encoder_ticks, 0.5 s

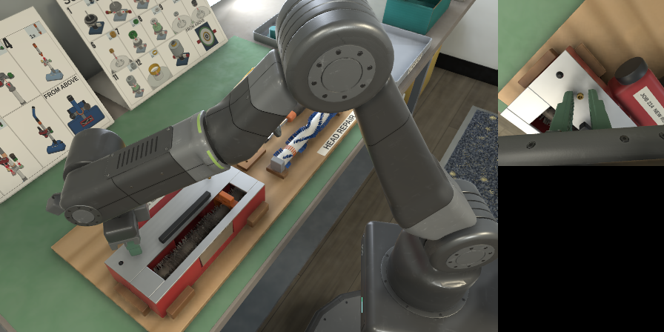R joints -15 42 74 0 65 169, 611 84 956, 0 0 -100, 45 -89 0, 19. Torso joints 444. Base. Camera 306 434 1600, 15 -66 -74, -98 -19 -3
1873,2521,2886,2048,2786,3968,19,444,0,0,2048

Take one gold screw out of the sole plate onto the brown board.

1873,2524,2887,2048,2781,3968,0,444,0,0,2048
